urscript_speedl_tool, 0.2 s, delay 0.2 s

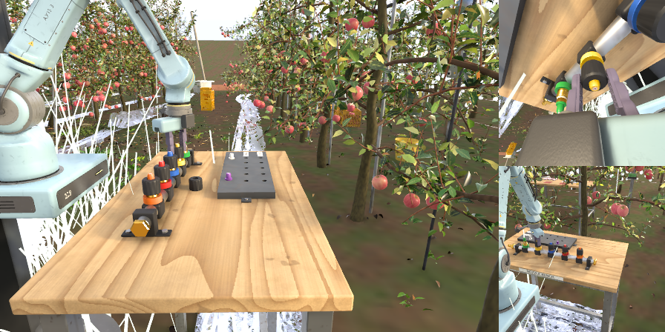R -190 213 858, 0 100 0, -59 0 -81, 33. Camera 1155, 0 30 95, 100 0 0

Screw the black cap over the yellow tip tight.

speedl(in_tool([0.038, 0.006, 0.001, 0.01, 0.00, 2.13]), a=5)
rq_move(174)
